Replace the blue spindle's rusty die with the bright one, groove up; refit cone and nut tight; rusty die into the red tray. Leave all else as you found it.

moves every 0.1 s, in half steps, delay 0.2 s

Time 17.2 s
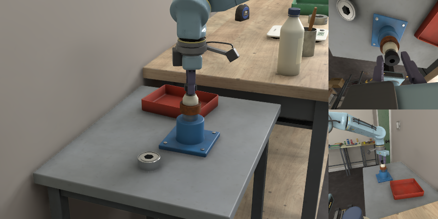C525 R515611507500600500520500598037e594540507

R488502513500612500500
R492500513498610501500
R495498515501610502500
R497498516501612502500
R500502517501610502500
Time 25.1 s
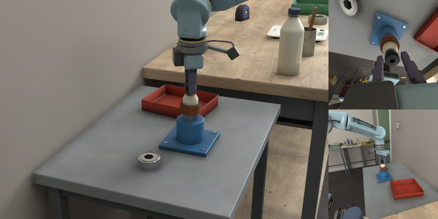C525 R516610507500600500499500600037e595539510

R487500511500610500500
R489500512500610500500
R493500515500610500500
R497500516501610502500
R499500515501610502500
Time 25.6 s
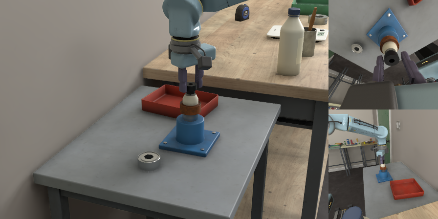C525 R512610509500600500591500541037e591542502

R502500516501610502500
R506500517499610503500
R509500514499612503500
R510500511500610500500
R513500508500610500500
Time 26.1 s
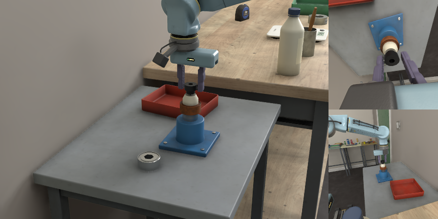C525 R513610513500600500581500441037e591543496

R517498507501608502500
R516498503501596502500
R510500499501574502500
R506500498500542500500
R504500499500516500500
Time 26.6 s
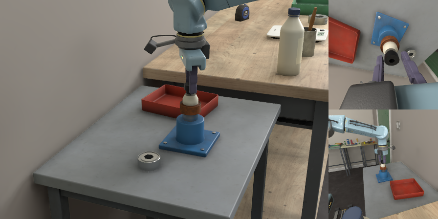C525 R516610515500600500503500400037e592543490

hold
hold
R499500498500500500488e500498506
R497500497500496500500
R495500498500474500500
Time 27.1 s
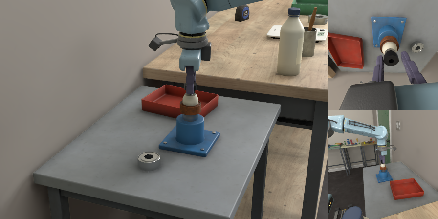C525 R517610515500600500484500401037e592543488

R493502498500448500500
R490502497499422498500
R488502496499400498494
R487502494499388498500
R488502491499388498500
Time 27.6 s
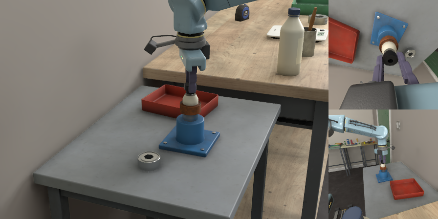C525 R515610514500600500529500404029e592542494

R492502488499388498500
R493502486499388498500
R497502486501390497500
R499502485501388497500
R504502486499390498500
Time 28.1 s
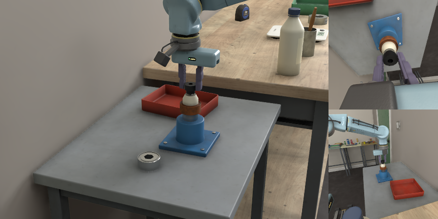C525 R513610512500600500598500479028e592542501

R505502485499388498500
R508504487501390497500
R511504490501390496500
R512504492501388496500
R513504495501390497500
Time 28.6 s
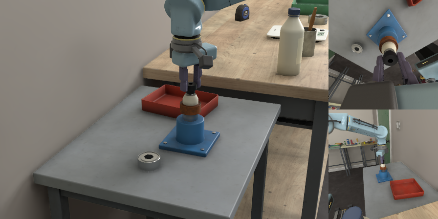C525 R513610509499600500574501567028e593541505

R514504497501390497500
R513504500501390497500
R514504504501390497500
R513504506501392497500
R509504507501394497500
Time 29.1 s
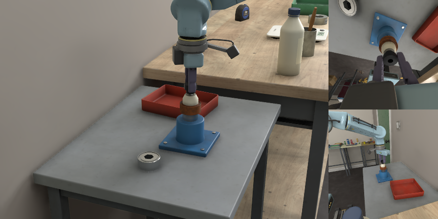C525 R517610507500600500478500597028e596539512

R508504510499394498500
R506504511499396498500
R502504512499396498500
R500504513499396498500
R498504511499398498500
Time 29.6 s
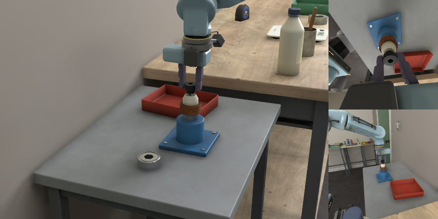C525 R520609510499600500403499523028e598538521

R495504510501398497500
R493504509501404497500
R494506506499420498500
R493506505499442498500
R496506501499470498500
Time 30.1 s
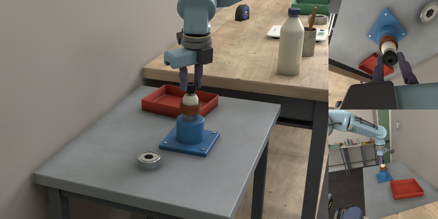C525 R519609513499600500419500442028e598540526

hold
hold
R500500500500500500500
hold
hold
hold
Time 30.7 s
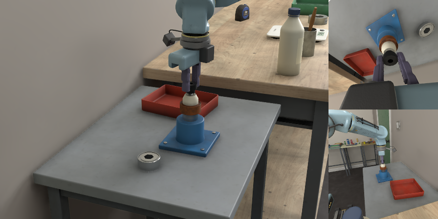C525 R518609514499600500438499422028e597541528

hold
R500500500500500500510
R500500500500500500508
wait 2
R502502499499516498500
R506504498499540498500
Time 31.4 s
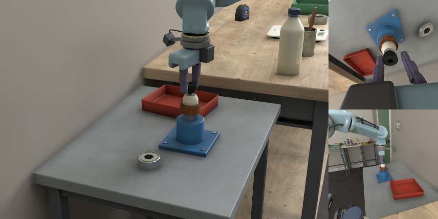C525 R518609514499600500438499422037e597541528

R509504495500564500500
R509500490501584502500
R506498487501596502500
R504500486500600500500
R499500485500602500500
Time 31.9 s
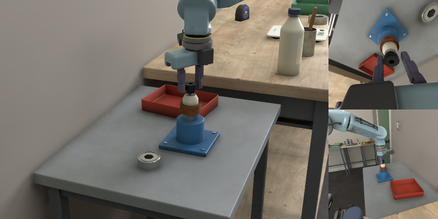C525 R520610513500600500410500457037e598539525

R497500484501604502500
R495500485501606502500
R493500487500606500500
R488500489500606500500
R486500490500608500500
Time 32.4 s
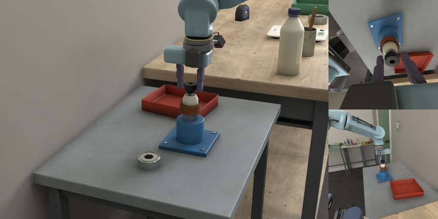C525 R520610509500600500414500550037e598537517

R485500495500608500500
R485500499501608502500
R483500500501612502500
R484500503500612500500
R486500507500612500500
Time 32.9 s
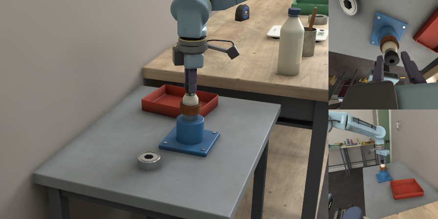C525 R516610507500600500508500600037e595539508

R487500511501610502500
R489500512501610502500
R493500515500612500500
R495500517500614500500
R500500517501614502500
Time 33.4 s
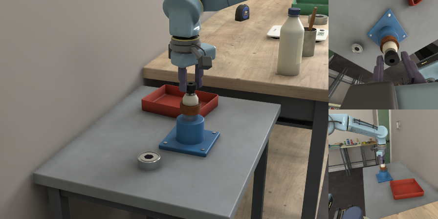C525 R512610509500600500591500541037e591542502

R503500516501612502500
R505498515501612502500
R509500514499612503500
R513500512499610503500
R514498510501612502500
